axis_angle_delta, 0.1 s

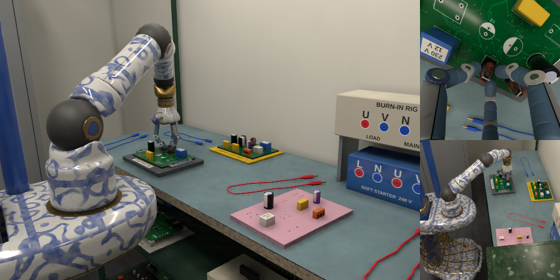R 464 414 52, 2 -1 -100, -14 99 -2, 20, tips 0 -22 146, 12 9 145, -13 9 144. Base. Camera -96 -794 444, 50 82 -27, 85 -53 -3

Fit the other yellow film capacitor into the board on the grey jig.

position: 0.0 0.0 0.0; gripper: 2.9; thumb: 0.0 -0.1 0.0; index: 0.6 0.2 0.1; middle: -0.5 0.2 0.1
base: 0.0 0.0 0.0
